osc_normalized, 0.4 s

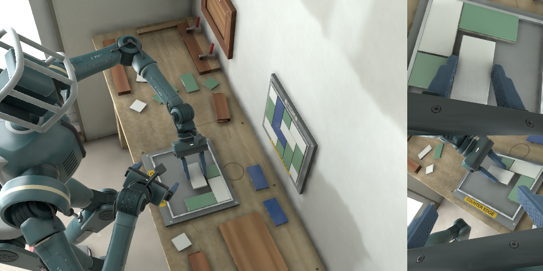R 375 -125 275, 33 73 -60, 82 -54 -20, 110. L 504 23 49, 15 -64 -76, -97 -23 0, 48. Base. Camera 381 -977 1562, 9 60 -79, 99 -12 2

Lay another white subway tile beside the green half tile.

[0.000, 0.000, 0.000, 0.000, 0.000, 0.000, -1.00, 0.058, -0.069, -0.054, 0.000, 0.000, -0.014, 0.29, 0.000, 0.000, 0.000]
